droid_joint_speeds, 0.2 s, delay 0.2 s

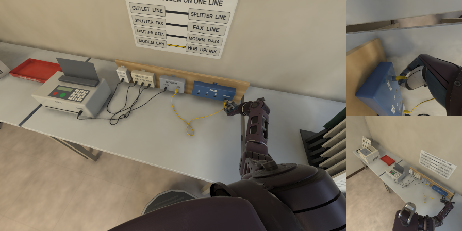R joints 12 26 36 68 51 -69 127, 498 -465 58, 97 17 -15, -16 8 -98, 0, tips 11 29 104, 14 46 106, 6 38 53, -9 36 47, -19 35 43. Torso joints 686. Base. Head -19 55. Camera 118 -26 656, 54 -18 -82, -32 -95 0

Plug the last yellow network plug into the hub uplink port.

[0.11, 0.06, -0.03, -0.16, 0.01, -0.05, 0.00, 1.00, 0.000, 0.000, 0.000, 0.000, 0.000, 0.000, 0.000, 0.000, 0.000, 0.000, 0.000, 0.000, 0.000, 0.000, 0.000, 0.000, 0.000, 0.000, 0.00, 0.00, 0.00]
